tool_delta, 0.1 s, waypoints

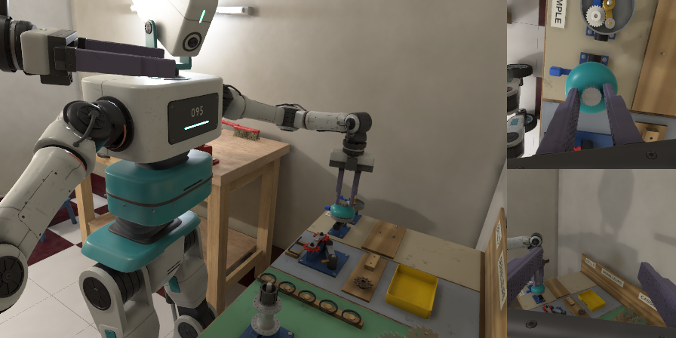R -138 40 542, 94 7 34, 34 6 -94, 128. L 324 469 997, 0 100 0, 96 0 -27, 32. Base. Camera 580, 2 35 94, 100 -6 0

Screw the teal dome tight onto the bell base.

R500500500 L500500500500500447500 B500500500
